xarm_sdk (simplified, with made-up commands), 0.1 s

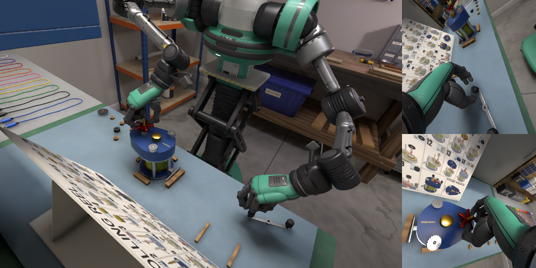R 517 -27 152, 0 0 -100, 90 -45 0, 9, tips 18 30 106, 18 63 108, 6 44 70, -10 40 62, -21 39 56. L 485 350 69, 3 -1 -100, -33 94 -2, 32, tips 15 -23 124, 24 -70 125, 6 -70 125, -10 -40 66, -21 -39 60. Base. Camera 857 358 525, -70 -38 -60, -56 82 12
right.set_servo_cartesian([516.6, -27.2, 152.4, 179.9, 0.1, 63.5])
right.set_gripper_position(77)
right.move_thumb(17.6, 29.5, 105.9)
right.move_index(17.9, 62.9, 107.7)
right.move_middle(6.4, 43.5, 69.6)
right.move_ring(-9.5, 40.0, 61.9)
right.move_little(-20.8, 39.4, 55.9)
left.set_servo_cartesian([484.8, 350.3, 69.4, -179.0, 1.6, -160.6])
left.set_gripper_position(284)
left.move_thumb(14.9, -23.3, 123.8)
left.move_index(23.9, -70.3, 125.0)
left.move_middle(5.9, -70.4, 124.9)
left.move_ring(-9.7, -39.8, 65.8)
left.move_little(-21.4, -38.8, 59.8)
base.move(0.0, 0.0, 0.0)

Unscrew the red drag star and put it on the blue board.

right.set_servo_cartesian([521.0, -28.4, 153.0, 179.7, 0.3, 83.1])
right.set_gripper_position(38)
right.move_thumb(17.4, 31.5, 105.6)
right.move_index(18.6, 59.0, 105.9)
right.move_middle(6.4, 43.5, 66.7)
right.move_ring(-9.5, 40.4, 59.4)
right.move_little(-20.9, 39.3, 54.5)
left.set_servo_cartesian([484.8, 350.1, 69.5, -179.0, 1.6, -160.6])
left.set_gripper_position(283)
left.move_thumb(15.0, -23.2, 123.8)
left.move_index(23.9, -69.5, 125.0)
left.move_middle(5.9, -71.2, 124.9)
left.move_ring(-9.8, -39.9, 65.1)
left.move_little(-21.6, -38.8, 59.6)
base.move(0.0, 0.1, 0.0)
